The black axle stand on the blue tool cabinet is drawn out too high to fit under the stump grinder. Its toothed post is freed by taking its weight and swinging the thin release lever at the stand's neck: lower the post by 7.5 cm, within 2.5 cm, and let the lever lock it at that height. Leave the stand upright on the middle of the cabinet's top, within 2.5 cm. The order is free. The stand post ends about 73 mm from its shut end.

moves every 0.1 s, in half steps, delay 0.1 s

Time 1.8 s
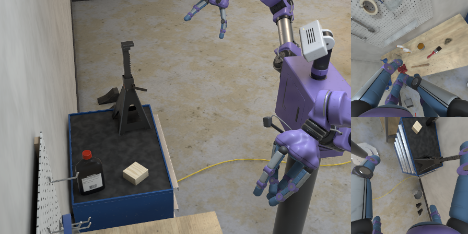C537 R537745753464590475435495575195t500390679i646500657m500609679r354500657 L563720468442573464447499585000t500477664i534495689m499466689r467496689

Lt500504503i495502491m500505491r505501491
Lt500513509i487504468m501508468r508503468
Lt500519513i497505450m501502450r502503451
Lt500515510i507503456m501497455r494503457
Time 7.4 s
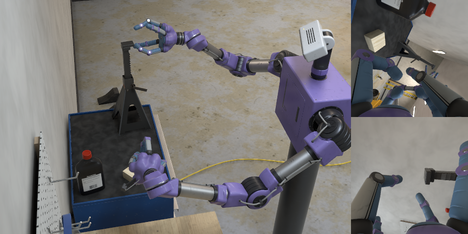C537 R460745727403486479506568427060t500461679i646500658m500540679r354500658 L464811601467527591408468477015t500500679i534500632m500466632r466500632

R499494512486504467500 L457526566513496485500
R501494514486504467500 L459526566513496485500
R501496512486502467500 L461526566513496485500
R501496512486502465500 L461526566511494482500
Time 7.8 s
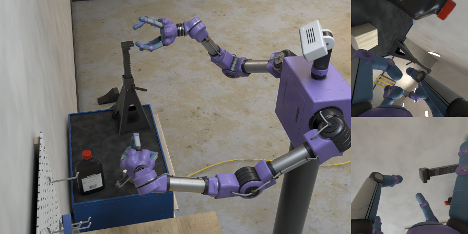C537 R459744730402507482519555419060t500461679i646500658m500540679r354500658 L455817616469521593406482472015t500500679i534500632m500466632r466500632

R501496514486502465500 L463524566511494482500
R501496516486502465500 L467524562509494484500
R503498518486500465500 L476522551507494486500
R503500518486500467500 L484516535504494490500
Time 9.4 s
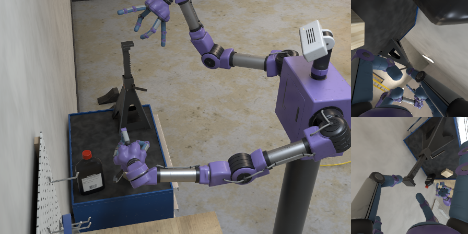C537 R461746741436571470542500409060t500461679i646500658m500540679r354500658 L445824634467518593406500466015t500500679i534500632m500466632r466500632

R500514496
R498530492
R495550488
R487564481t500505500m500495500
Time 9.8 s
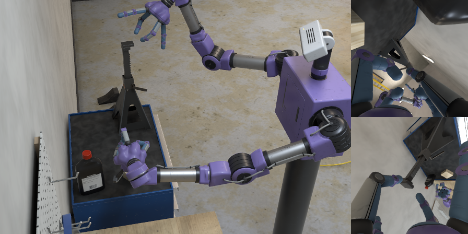C537 R461752740436570470542500409060t500461679i646500658m500540679r354500658 L445824634467518593406500466015t500500679i534500632m500466632r466500632

R469562474
R451548472t500505500m500495500
R445530471t500505500m500494500
R449516476t500505500m500494500
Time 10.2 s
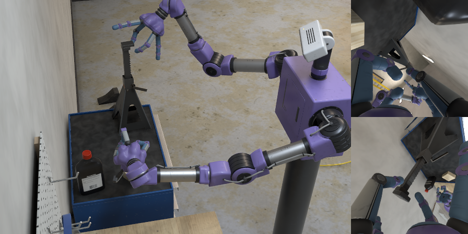C537 R452763734436571470542500409048t500467679i646500658m500534679r354500658 L445824634467518593406500466015t500500679i534500632m500466632r466500632

R461506480t500505500m500494500
R473502487t500505500m500494500
R486500493t500505500m500494500
Rt500505500m500494500
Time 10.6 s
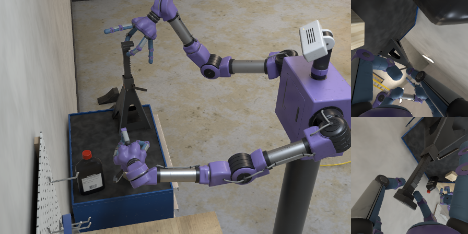C537 R446764731436571470542500409036t500472679i646500658m500528679r354500658 L445824634467518593406500466015t500500679i534500632m500466632r466500632

R500498500t500505500m500494500
Rt500505500m500494500
Rt500505500m500494500
R500500500t500506500m500494500
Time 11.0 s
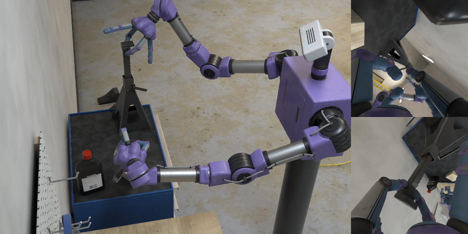C537 R446764731436570470542500409022t500479679i646500658m500521680r354500658 L445824634467518593406500466015t500500679i534500632m500466632r466500632

Rt500501500m500498499
Rt500510494i497500503m500484491r503500503
Rt500519487i492500506m500470480r508500506
Rt500526482m500462472
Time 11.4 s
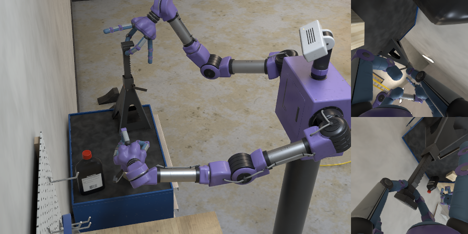C537 R445764731436571470542500409018t500481678i643500660m500519679r357500660 L445824634467518593406500466015t500500679i534500632m500466632r466500632

Ri492500506r508500506
R502492500i492500506r508500506
R502484498t500524484i492500505r508500505
R504476494i492500505r508500505
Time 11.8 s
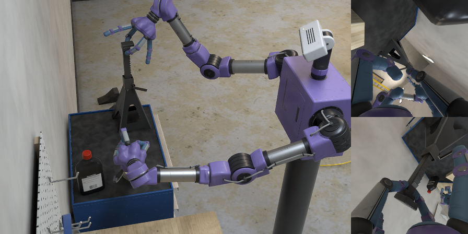C537 R445764731436571470542500409016t500482678i634500667m500518679r366500667 L445824634467518593406500466015t500500679i534500632m500466632r466500632

R506468490i492500505r508500505
R511464484t500525484i492500505r508500505
R513460485i492500505r508500505
R515454489i491500504r509500504
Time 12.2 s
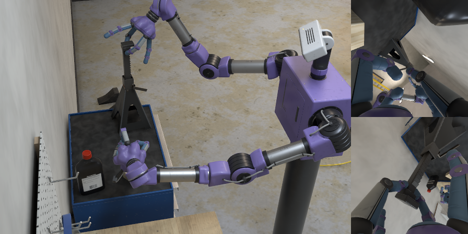C537 R446762728437571470542499409017t500482678i623500673m504518679r377500673 L445824634467518593406500466015t500500679i534500632m500466632r466500632

R514452491i493500504r507500504
R516442497504500502500
R512448499
hold
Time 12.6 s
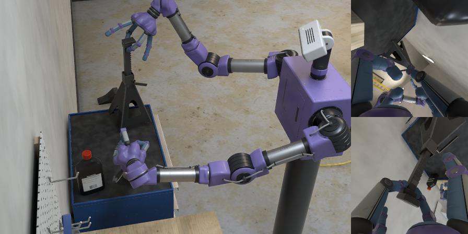C537 R447756727437571470542499409016t500481679i617500677m507517678r383500677 L445824634467518593406500466015t500500679i534500632m500466632r466500632

R508478500
hold
hold
hold
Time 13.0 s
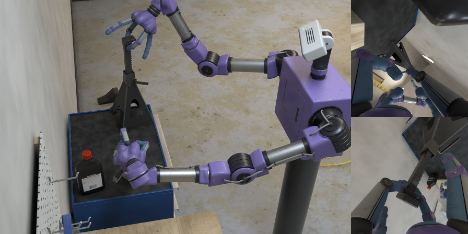C537 R447755727437571470542498409017t500481679i616500677m506517678r384500677 L445824634467518593406500466015t500500679i534500632m500466632r466500632

hold
R508478502
R510474502
R510474502506500504500
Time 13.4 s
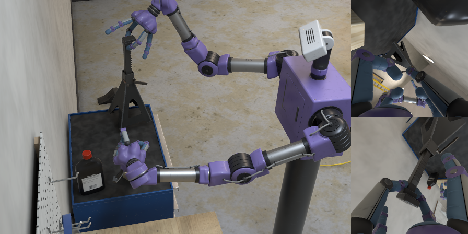C537 R447755727437571470542499409016t500481679i616500677m507517678r384500677 L445824634467518593406500466015t500500679i534500632m500466632r466500632

hold
hold
hold
R506480492502502502500
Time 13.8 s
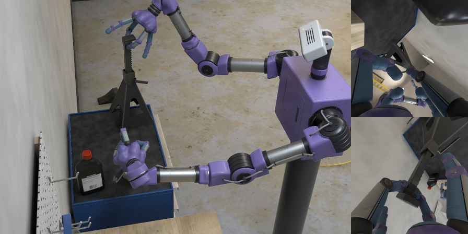C537 R447754727436571470542500409017t500481679i616500677m506517678r384500677 L445824634467518593406500466015t500500679i534500632m500466632r466500632

R505480484504504502500
R503480474504508502500
R502480466504510502500
R498480458504514502500
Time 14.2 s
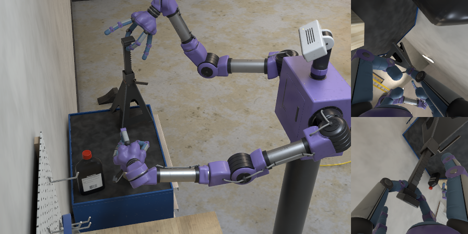C537 R446754723435571473537499407016t500481679i616500677m507517678r384500677 L445824634467518593406500466015t500500679i534500632m500466632r466500632

R496480450504516500500
R493478442504520500500
R491478435504524500500
R489480431504526500500
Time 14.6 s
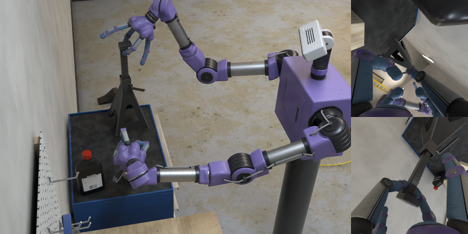C537 R443754712433572482525499403017t500481679i616500677m507517678r384500677 L445824634467518593406500466015t500500679i534500632m500466632r466500632

R487482429506526498500
R485480429504526498500
R485480429504528500500
R485480431504528500500
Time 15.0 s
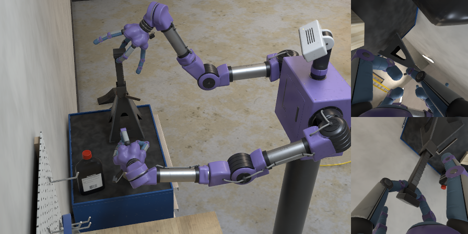C537 R438755698433574496505499400017t500481679i616500677m506517678r384500677 L445824634467518593406500466015t500500679i534500632m500466632r466500632

R485480429504526500500
R487480431504526500500
R487480433504526500500
R489480439504524498500
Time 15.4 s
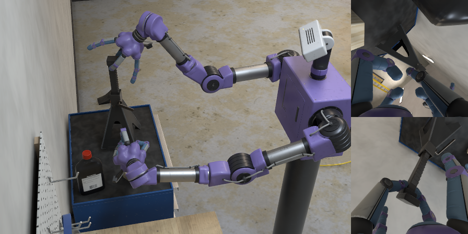C537 R433756683435576509485499401017t500481679i616500677m506517678r384500677 L445824634467518593406500466015t500500679i534500632m500466632r466500632

R492484450504520498500
R498490464504514500500
R501494478504510500500
R502496490
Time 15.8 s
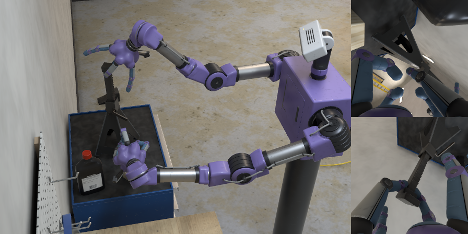C537 R430759673438577518471499404017t500481679i616500677m505517678r384500677 L445824634467518593406500466015t500500679i534500632m500466632r466500632

R506498496504502500500
R508498498 L502498506
R508494500 L501498512
R508498504 L501498520500498500500
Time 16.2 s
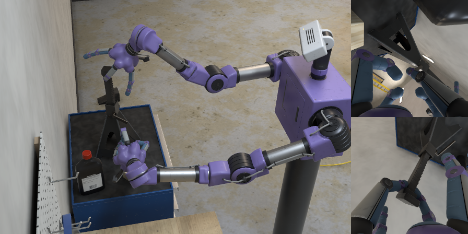C537 R430762673438576519470499405017t500481679i616500677m506517678r384500677 L445824635467518593406500466015t500500679i534500632m500466632r466500632

R508500508 L499498524
R507504512 L499498530500498500500
R509506514 L498498534500498500500
R509510514 L498500532500496502500
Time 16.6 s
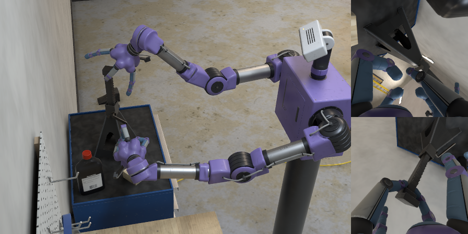C537 R431763675438576519470499405017t500481679i616500677m504517678r384500677 L445824640466518592406500465015t500500679i534500632m500466632r466500632

R508514510 L497500528
R506516508 L499500520500498500500
R506518510 L499498514
R506516510 L500500508
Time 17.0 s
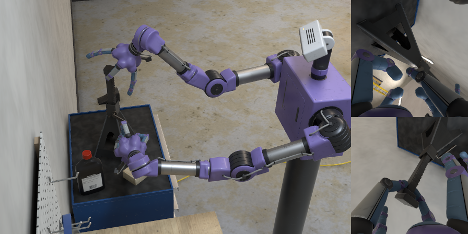C537 R432764677437575518471499404017t500481679i616500677m503517678r384500677 L444824645464518592407500463015t500500679i534500632m500466632r466500632

Rm499464474
R502514504
hold
L502500502
L502498510
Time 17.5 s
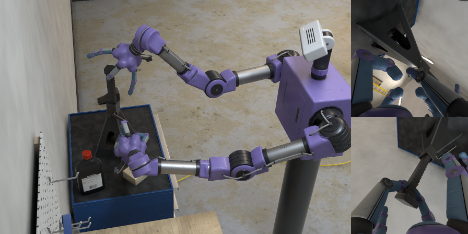C537 R432764678437575519471499404017t500481679i616500677m502518678r384500677 L444824646464518592407500463015t500500679i534500632m500466632r466500632

R500512504 L503498520
L502498534
R502510504 L504500542
Rm500464474 L502500544
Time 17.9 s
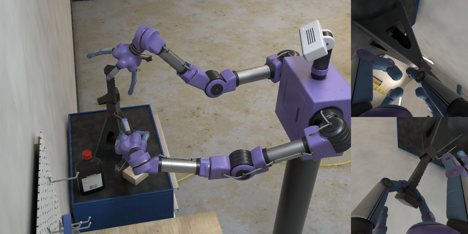C537 R432764678437576519471499404017t500481679i616500677m502518678r384500677 L444823650464518592407500463015t500500679i534500632m500466632r466500632

L502500544
L502494540
L506490534
L511476517
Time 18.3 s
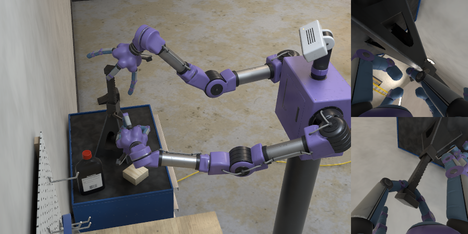C537 R432764678437576519471499404017t500481679i616500677m503518678r384500677 L445823660464518592407500463015t500500679i534500632m500466632r466500632

L516464501
L516458495
Rt499525483m501464473 L514458499
L510464498
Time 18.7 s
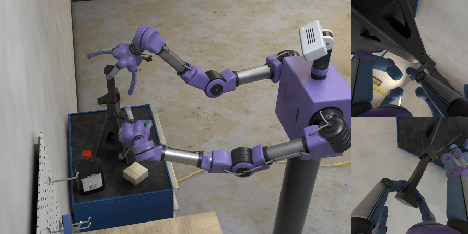C537 R432764678437576519471499404017t500481679i616500677m503518678r384500677 L448816661464518591407500463015t500500679i534500632m500466632r466500632

L506472500
R502514504 L502486500
R502522504
R502532504t499525484
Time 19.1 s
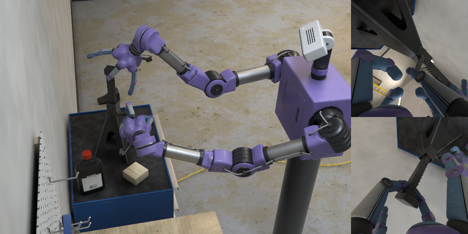C537 R432765678437576519471499404017t500481678i616500677m503518678r384500677 L449811661464518591407500463015t500500679i534500632m500466632r466500632

R502542502t499525484m502463474
R500552502t498524484
R500560504t499525484
R502560504t499525484
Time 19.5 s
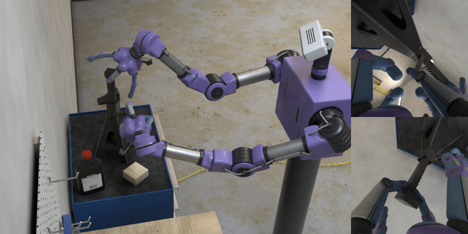C537 R432770678437575519471499404016t500482678i616500677m502518678r384500677 L449811661464518592407500463015t500500679i534500632m500466632r466500632

R502556504t499525484
R502544502t499525484m503463473
R502528502t498525483
R502510504m497464474
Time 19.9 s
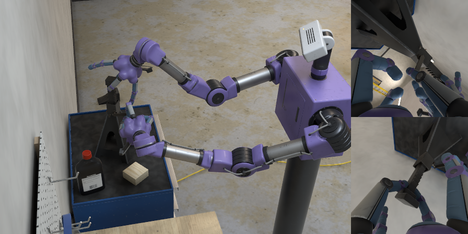C537 R432780678438576519470499404017t500481679i616500677m504518678r384500677 L449811661464518592407500463015t500500679i534500632m500466632r466500632

hold
L502498500
hold
hold
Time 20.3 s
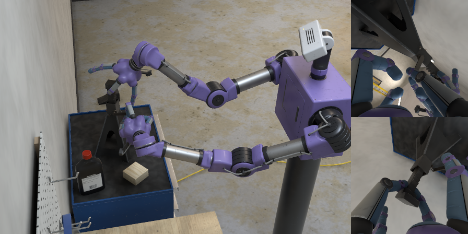C537 R432783679438576519470499404017t500481679i616500677m504517678r384500677 L449811661464518592407500463015t500500679i534500632m500466632r466500632

hold
L502498500
hold
hold
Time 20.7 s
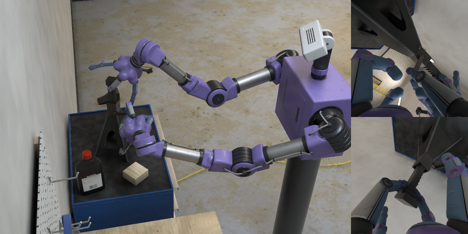C537 R432779679437575519470499405017t500481679i616500677m502517678r384500677 L449810661464518592407500463015t500500679i534500632m500466632r466500632

hold
hold
hold
hold
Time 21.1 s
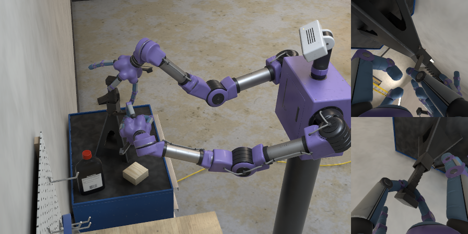C537 R432779679437576519470500404017t500480679i616500677m502517678r384500677 L449810661464518592407500463015t500500679i534500632m500466632r466500632

L502498498
hold
hold
L500500500
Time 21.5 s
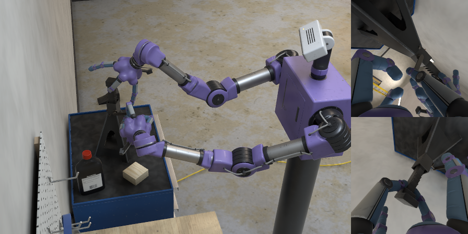C537 R432781679438576519470500405017t500480679i616500677m503517678r384500677 L449810661464518592407500463015t500500679i534500632m500466632r466500632

L500506500
L498516500
L496530500
R502502494 L490540502
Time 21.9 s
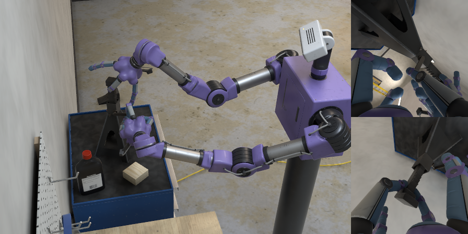C537 R432780679438576519470500405017t500480679i616500677m503517678r384500677 L449814661464518592407500463015t500500679i534500632m500466632r466500632

L486544503
L482542503
R498524496500500496500t500514492m500481489 L486534491
R498530496t500499500m500499500 L493516470
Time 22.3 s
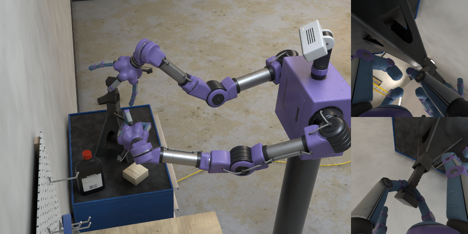C537 R432780679437576519470499405017t500480679i616500677m502517678r384500677 L445822661464517592407500464015t500500679i534500632m500466632r466500632

R498530496t500498500m500502500 L496504454
R496526496t500496500m500504500 L498500450
Rt500491499i508500496m499512500r492500496 L500496452
Rt500482499i517500490m499524501r483500490 L500494450
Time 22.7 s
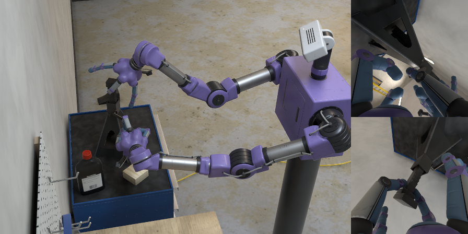C537 R432783679438576519470500405027t500474679i618500677m502521678r383500677 L445823651464518592407500463015t500500679i534500632m500466632r466500632

R506510496t500479499i517500490m498524501r483500490 L500492450
R514506497t500486500i516500489r484500489 L500492450
R524504493i515500489r485500489 L500490452
R535502490i511500491r488500491 L500490450
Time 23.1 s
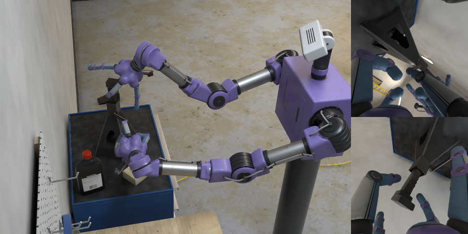C537 R434784678439577519470500405068t500455678i636500666m500543678r364500666 L445821642464518592407500463015t500500679i534500632m500466632r466500632

R547500484i507500494 L502492456
R559498481500498500500t500501500i503500497 L500494464
R565490483500494500500r499500499 L499494480
R565478487500490498500 L500496492
